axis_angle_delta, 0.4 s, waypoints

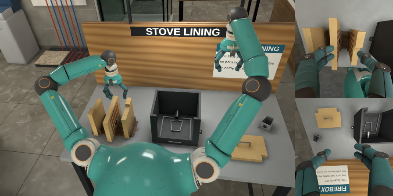R 477 -321 416, -1 1 -100, 0 100 1, 58, tips 0 -42 146, 12 34 147, -12 34 147. L 449 216 231, 0 0 -100, 0 -100 0, 57, tips 0 42 146, 12 -32 147, -12 -32 147. Base. Camera -442 -158 1038, 73 17 -66, 17 -98 -7

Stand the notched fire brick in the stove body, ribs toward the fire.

right position: 0.0 0.0 0.1; rotation: -0.66 -0.74 0.13 0.3; gripper: 4.5; thumb: 0.0 0.8 0.0; index: 0.0 -0.3 0.0; middle: 0.0 -0.3 0.0
left position: -1.2 2.1 -2.4; gripper: 4.5; thumb: 0.0 -0.9 -0.1; index: 0.0 0.2 0.0; middle: 0.0 0.2 0.0
